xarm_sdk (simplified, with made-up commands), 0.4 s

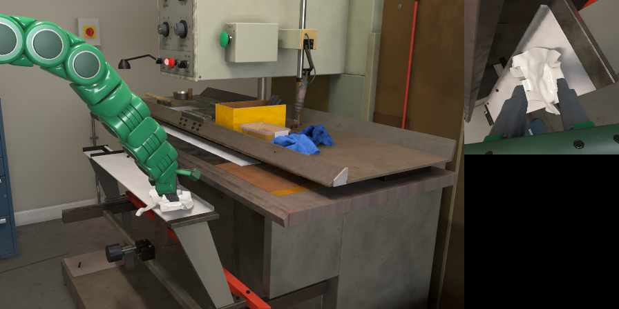R 832 205 845, 47 58 -67, -31 -60 -74, 40. Camera 306 -976 1295, 51 82 -25, 85 -52 1
arm.set_servo_cartesian([831.8, 205.3, 845.3, -132.1, -6.2, -33.9])
arm.set_gripper_position(360)

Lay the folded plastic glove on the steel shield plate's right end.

arm.set_servo_cartesian([824.9, 225.6, 849.4, -138.3, -20.2, -33.8])
arm.set_gripper_position(423)
